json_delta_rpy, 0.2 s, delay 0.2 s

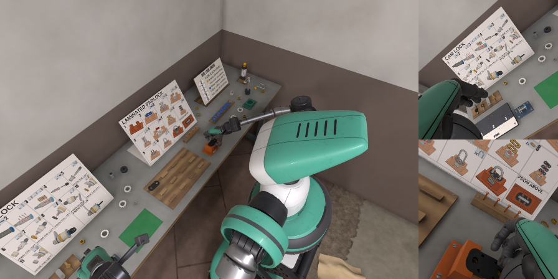R 500 -256 42, 3 14 -99, 100 -4 3, 25, tips 16 19 107, 16 75 108, 6 43 73, -10 41 62, -22 40 56. L 328 498 381, 0 0 -100, -100 0 0, 96, tips 15 12 123, 21 -106 124, 4 -106 125, -13 -107 122, -28 -104 102. Base. Camera 12 469 1127, 37 -52 -77, -82 -57 0

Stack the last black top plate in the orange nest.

{"right": {"position": {"x": 9.7, "y": 36.0, "z": 7.0}, "rotation": {"roll": -1.0, "pitch": 0.1, "yaw": -0.4}, "grip": 0.27, "ring": {"ring_x": 0.0, "ring_y": 0.0, "ring_z": 1.7}, "little": {"little_x": -0.2, "little_y": 0.0, "little_z": 1.0}}}
